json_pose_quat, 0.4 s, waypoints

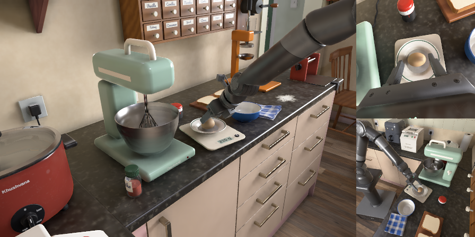R 684 -111 75, 64 -23 -74, -33 -94 0, 65. Camera 275 722 510, 50 -75 -43, -84 -54 -4
{"arm": {"position": [0.684, -0.111, 0.075], "rotation": [0.062, 0.919, -0.158, 0.357], "gripper": 0.065}}

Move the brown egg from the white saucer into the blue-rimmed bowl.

{"arm": {"position": [0.694, -0.116, 0.047], "rotation": [0.061, 0.920, -0.159, 0.354], "gripper": 0.061}}
